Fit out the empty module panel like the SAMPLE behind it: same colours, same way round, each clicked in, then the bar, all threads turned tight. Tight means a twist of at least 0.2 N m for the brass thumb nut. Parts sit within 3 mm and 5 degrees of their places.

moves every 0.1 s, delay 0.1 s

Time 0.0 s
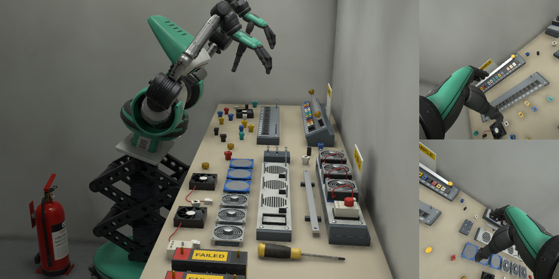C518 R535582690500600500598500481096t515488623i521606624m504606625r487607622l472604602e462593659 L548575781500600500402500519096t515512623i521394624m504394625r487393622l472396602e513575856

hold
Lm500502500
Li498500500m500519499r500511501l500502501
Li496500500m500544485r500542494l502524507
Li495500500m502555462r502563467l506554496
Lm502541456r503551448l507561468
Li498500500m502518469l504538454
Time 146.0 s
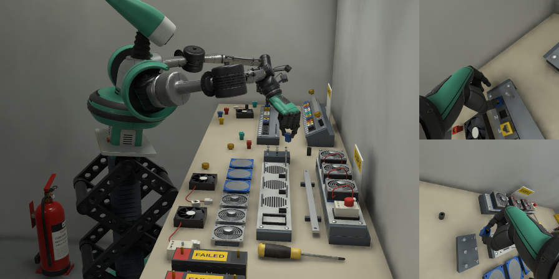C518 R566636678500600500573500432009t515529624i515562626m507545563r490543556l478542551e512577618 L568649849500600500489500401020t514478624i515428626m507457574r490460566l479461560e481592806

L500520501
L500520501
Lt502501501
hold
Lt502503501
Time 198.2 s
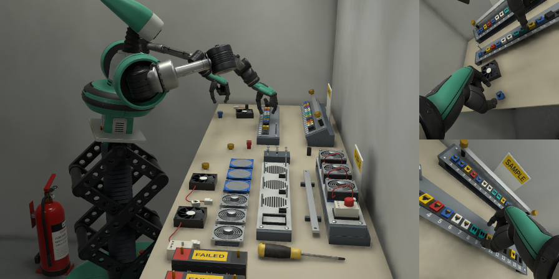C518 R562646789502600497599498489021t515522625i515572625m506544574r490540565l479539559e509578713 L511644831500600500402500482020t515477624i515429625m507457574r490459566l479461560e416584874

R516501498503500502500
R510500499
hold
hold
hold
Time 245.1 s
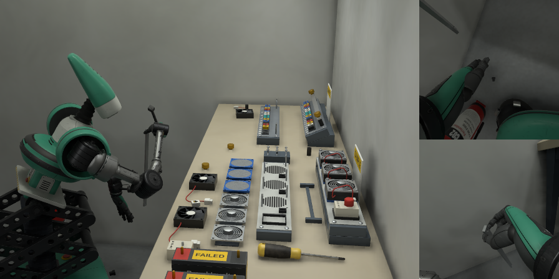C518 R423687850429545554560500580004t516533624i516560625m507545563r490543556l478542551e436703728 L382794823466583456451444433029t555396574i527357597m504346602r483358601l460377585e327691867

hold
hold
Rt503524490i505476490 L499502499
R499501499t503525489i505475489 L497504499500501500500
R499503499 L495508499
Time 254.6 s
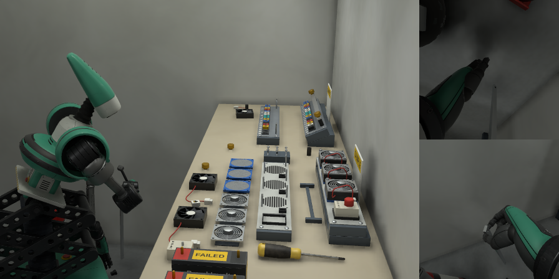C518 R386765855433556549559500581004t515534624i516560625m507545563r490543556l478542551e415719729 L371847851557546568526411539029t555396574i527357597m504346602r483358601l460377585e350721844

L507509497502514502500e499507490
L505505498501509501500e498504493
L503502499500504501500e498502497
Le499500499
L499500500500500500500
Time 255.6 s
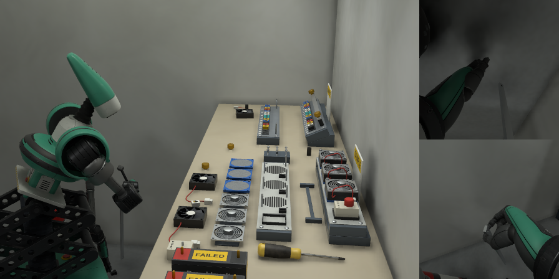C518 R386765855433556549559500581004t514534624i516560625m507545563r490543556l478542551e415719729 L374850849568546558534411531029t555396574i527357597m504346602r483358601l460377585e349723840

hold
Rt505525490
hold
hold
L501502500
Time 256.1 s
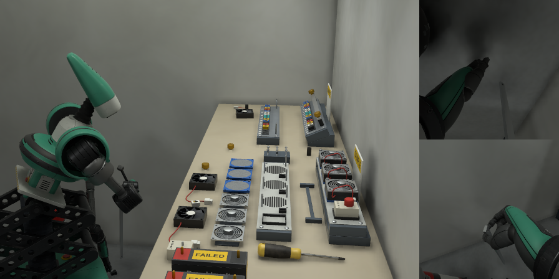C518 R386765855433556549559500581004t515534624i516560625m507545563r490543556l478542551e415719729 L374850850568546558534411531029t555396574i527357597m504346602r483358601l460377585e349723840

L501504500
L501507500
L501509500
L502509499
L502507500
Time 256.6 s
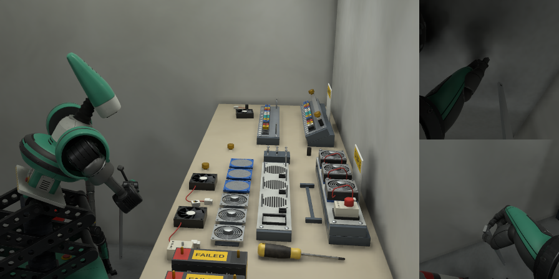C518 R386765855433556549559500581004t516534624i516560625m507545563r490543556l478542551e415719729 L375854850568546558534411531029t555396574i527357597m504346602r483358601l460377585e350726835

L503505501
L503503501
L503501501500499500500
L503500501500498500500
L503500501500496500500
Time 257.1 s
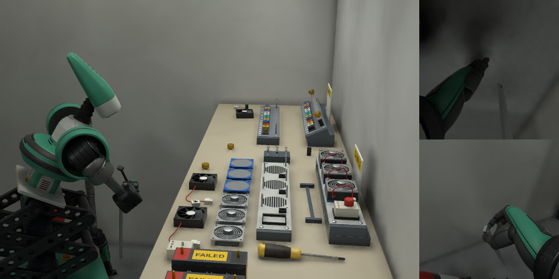C518 R386765855433556549559500581004t516534624i516560625m507545563r490543556l478542551e415719729 L376856850567546558534411531029t555396574i527357597m505346602r483358601l460377585e350728832

L502500501500494500500m499500500
L502500500500492499500m498500500
L502500500501491499500
L502499500501491499500m495501501
L502500500501491498500
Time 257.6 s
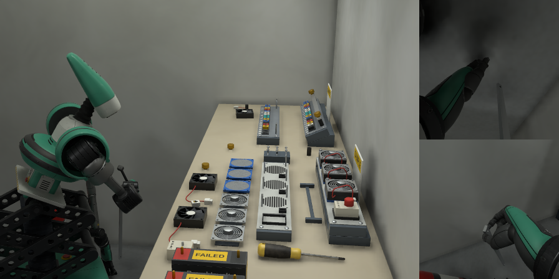C518 R386765855433556549559500581004t516534624i516560625m507545563r490543556l478542551e415719729 L376856851559547565531412535030t555396574i527357597m508345600r483358601l460377585e351728831

L501500501501492498500m497502501
L500500501500494499500m499501501
hold
Lm498502502
Lm498501501
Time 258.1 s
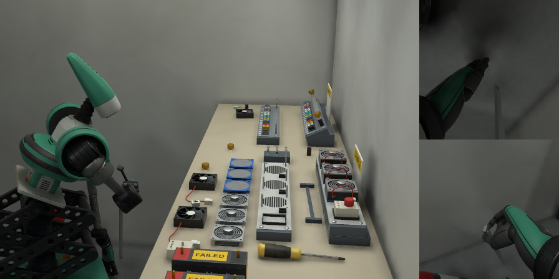C518 R386765855433556549559500581004t516534624i516560625m507545563r490543556l478542551e415719729 L376856851553547571527412538029t555396574i527357597m505346601r483358601l460377585e351728831

hold
hold
L499499500
L499499499501500499500
R500501499 L499499498501501499500m500499500
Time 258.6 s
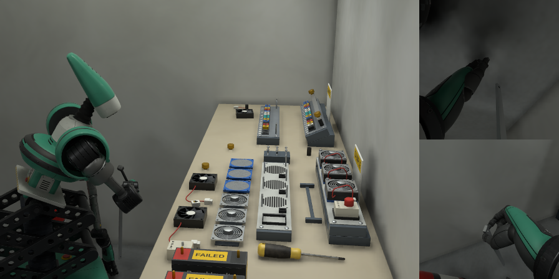C518 R386765855433556549559500581004t516534624i516560625m507545563r490543556l478542551e415719729 L377856851553546571526411538029t555396574i527357597m504347602r483358601l460377585e351728830

R499502498 L499499498m501500500
R499503497499501499500 L499499499500502500500m501499499
R498503497 L500500500500503500500
R497505496499502499500 L501500501501504500500
R498506495499502498500t503524490i505474488 L500500500501503500500
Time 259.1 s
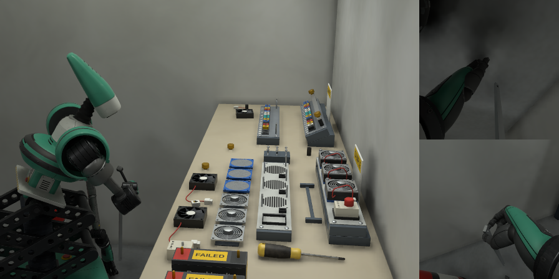C518 R386767854434557549560500580004t516534624i516560625m507545563r490543556l478542551e413721728 L376856851556546569527411537029t555396574i527357597m504347602r483358601l460377585e351728830

R497507494499502498500 L500500500500503500500
R497507495499502498500e494506495 L500500501500503500500
R497508495498502498500e495505496
R497508494498502498500e495505495 L500499501501501500500
R497507494499502498500e494505495
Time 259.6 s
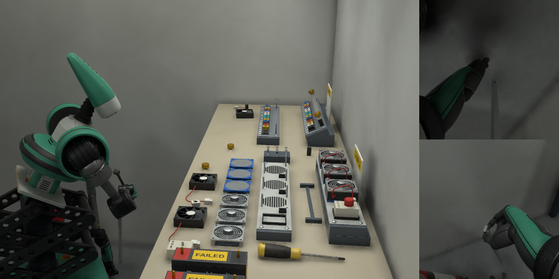C518 R384771851438561549563500578004t516534624i516560625m507545563r490543556l478542551e409725725 L377856850559546567529411536029t555396574i527357597m503347602r483358601l460377585e351728832

R498506495499502498500e495504496
R498505496499502498500e496502497 L501500500
R498504497e498501498
R498503497499501499500e500501499 L500500500
Re501500499
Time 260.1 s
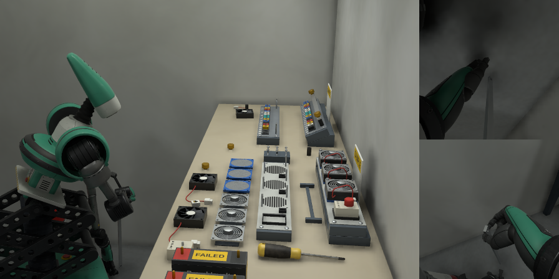C518 R383774849442564550565500576004t516534624i516560625m507545563r490543556l478542551e407726723 L377856851559546567529411535029t555396574i527357597m505346602r483358601l460377585e351728831

R499500499
Re504498501 Lm499500499
hold
hold
Lm499500501
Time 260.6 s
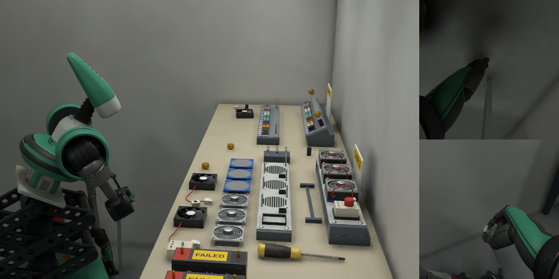C518 R383775848442564550565500576004t516534624i516560625m507545563r490543556l478542551e408726723 L377856851559546566530411535029t555396574i527357597m504347602r483358601l460377585e351728831

Lm499501501
Lm500500501
L500499500m500500499
R500500499 L499499500501501499500
R500500498500501500500 L500499499501502499500
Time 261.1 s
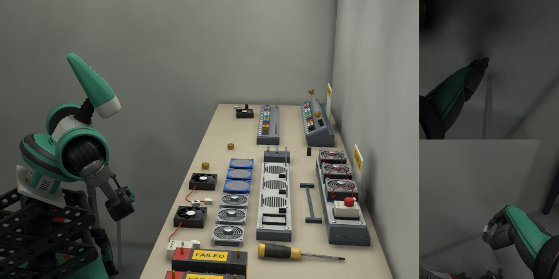C518 R383775848442564550565500576004t516534624i516560625m507545563r490543556l478542551e408726723 L377856851559546566529411535029t555396574i527357597m504347602r483358601l460377585e351728831

R500500496500502500500 L501500498500502500500m500499500
R499500495500502500500 L502499499500502500500
R499501494500503500500e497504493 L502499499500503500500
R499502493500503500500e498503493
R499502493500503500500e497503493 L502500500m500499498
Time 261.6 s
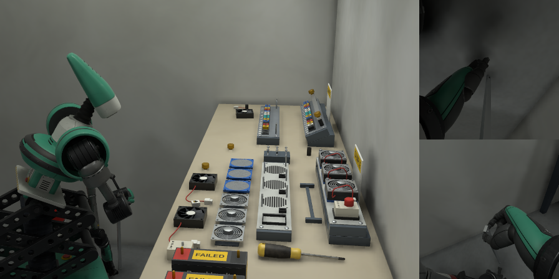C518 R383775846444565552568500573004t516534624i516560625m507545563r490543556l478542551e406728720 L377856850562545564531411534029t555396574i527357597m505346602r483358601l460377585e351728831

R499501495e498502495
R499500496500502500500e500502496 L501500501m500500499
Re502500498 Lm499500500
R499500499
Lm500501501
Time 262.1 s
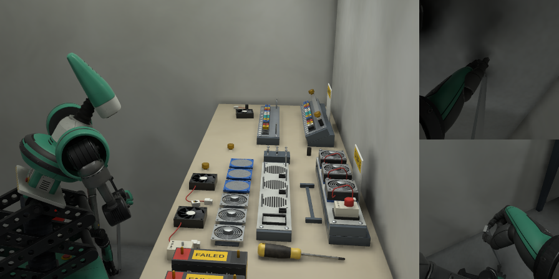C518 R382776844446565554571500571004t516534624i516560625m507545563r490543556l478542551e406728718 L378856850562546564531411534030t555396574i527357597m504346601r483358601l460377585e351728831

hold
Lm500501502
Lm500501502
hold
Lm500501500
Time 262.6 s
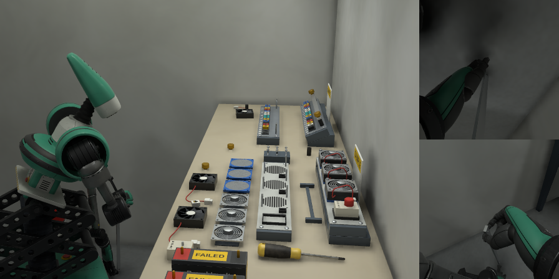C518 R382776844446565554571500571004t516534624i516560625m507545563r490543556l478542551e406728718 L378856850562546564531411534029t555396574i527357597m504347602r483358601l460377585e351728831

R500498500 Lm500499499
hold
Lm500500499
L500500499
Lm500499499
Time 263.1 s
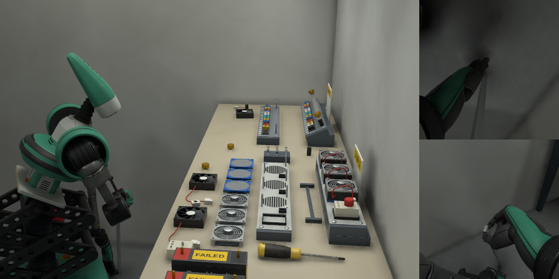C518 R382776844446565554571500571004t516534624i516560625m507545563r490543556l478542551e406728718 L378856850562546564531411534029t555396574i527357597m505347602r483358601l460377585e351728831

Lm500499500
hold
L500499500500501500500
Lm499499499
R499499499 L500499501m499498497
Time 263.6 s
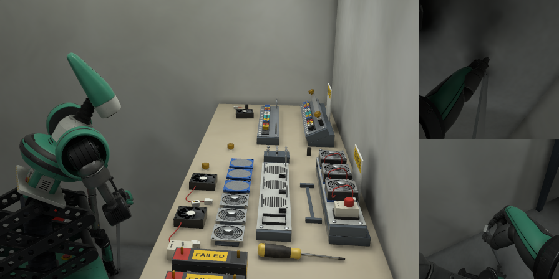C518 R382776844446565554571500571004t516534624i516560625m507545563r490543556l478542551e406728718 L378856850563546563531411533029t555396574i527357597m505346602r483358601l460377585e351728831

R497499497
R496499496 Lm500499498
R496499495
R495499494 Lm500499498
R494500494 Lm500499498
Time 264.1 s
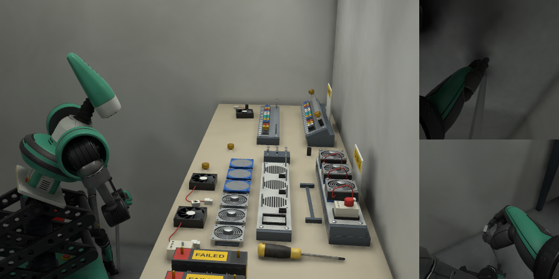C518 R381776842446565554571500571004t515534624i516560625m507545563r490543556l478542551e404729716 L378856850563546563531411533029t555396574i527357597m504348604r483358601l460377585e351728831

R495500494 Lm500498497
R495499494e501501495
R495499495 Lm500497497
R496499496 L500499500
R497500497 L500498500m500497496
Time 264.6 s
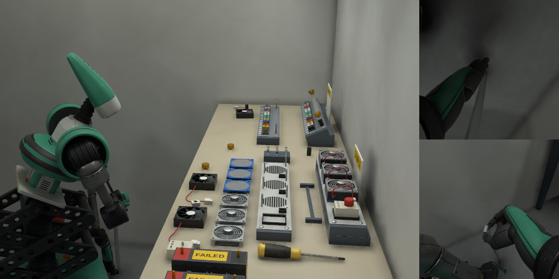C518 R378776840446565554571500571004t515534624i516560625m507545563r490543556l478542551e404730714 L378856850563546563531411533029t555396574i527357597m504347604r483358601l460377585e351728832

R498500498 Lm500498497
L500498500m500500499
R500499499 Lm500501501
hold
hold
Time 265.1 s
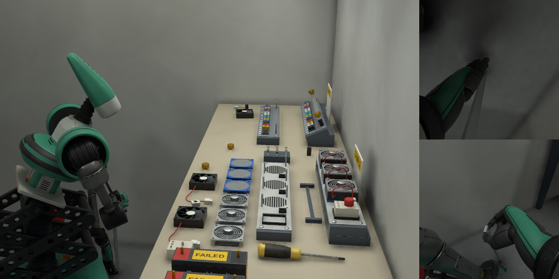C518 R377776839446565554571500571004t515534624i516560625m507545563r490543556l478542551e403730713 L378855850563546563531411533030t555396574i527357597m504346601r483358601l460377585e351727833

hold
hold
R500499500500500501500
hold
R500499500498500502500
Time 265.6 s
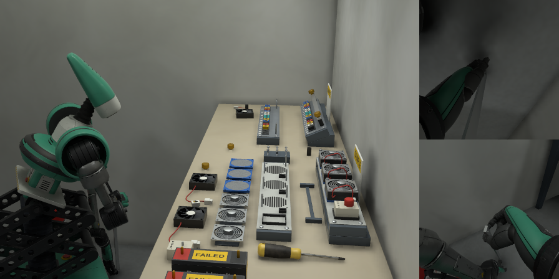C518 R377776839446564554571500571004t515534624i516560625m507545563r490543556l478542551e403730713 L378855850563546563531411533029t555396574i527357597m504346602r483358601l460377585e351727833

R500499500496500503500
R500499501496500504500
R500500500495500505500
R501499500494500505500
R500499500494500505500
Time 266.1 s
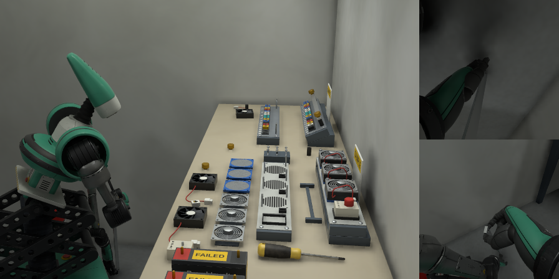C518 R377776839441564549570511570004t513533623i516560625m507545563r490543556l478542551e407728716 L378855850563546563531411533029t555396574i527357597m504346602r483358601l460377585e351727833

R500499501495500505500t507525490
R500499501496499504500
hold
R500499500499500501500t509526490i504476489
hold
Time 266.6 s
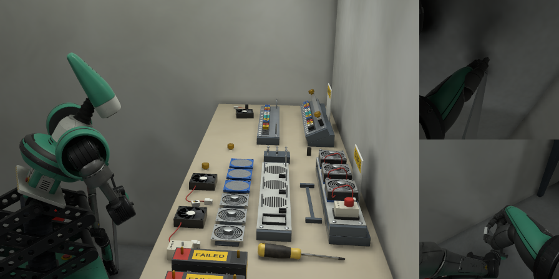C518 R377776839437564545569519570004t512533624i516559624m507545563r490543556l478542551e410727718 L378855850563546563531411533029t555396574i527357597m504346602r483358601l460377585e351727833

hold
hold
hold
R500499500499501501500t510526489
R500499499498502502500
R500499499498503502500
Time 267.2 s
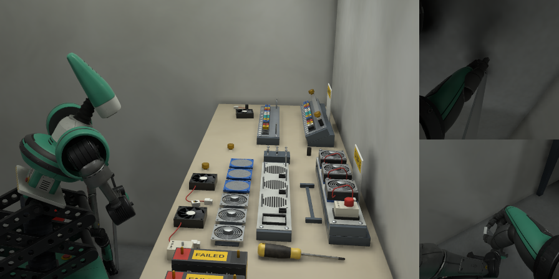C518 R377776839437563545570521568004t513533624i517559624m507545563r490543556l478542551e409727718 L378855850563546563531411533029t555396574i527357597m504346602r483358601l460377585e351727833

R500500499497505503500
R500500499496506504500 Lm501501501
R500500499496507504500
R500500499496507504500t511527489i503477490
R499500499497506504500
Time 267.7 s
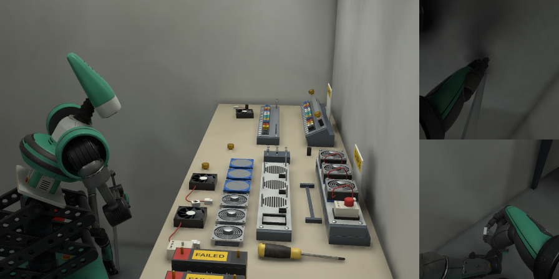C518 R378776839438562548575529559005t513532624i517559624m507545563r490543556l478542551e405729717 L378855850563546563531411533029t555396574i527357597m505346602r483358601l460377585e351727833

R500499500497504504500
Re501499502
R500499500499501501500
R500500500499501501500
Rt513528488i504478491 Lm499501501
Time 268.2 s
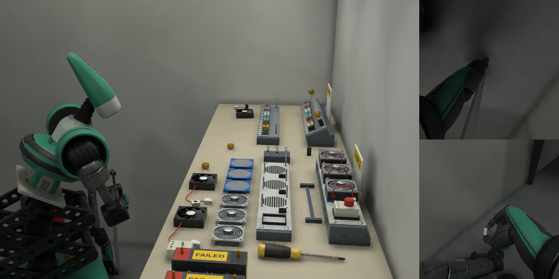C518 R378776839439561550577532555005t513532624i516559624m507545563r490543556l478542551e404729717 L378855850563546563531411533029t555396574i527357597m505346601r483358601l460377585e351727833

hold
hold
Lm500501502
R499499499
Lm500502502
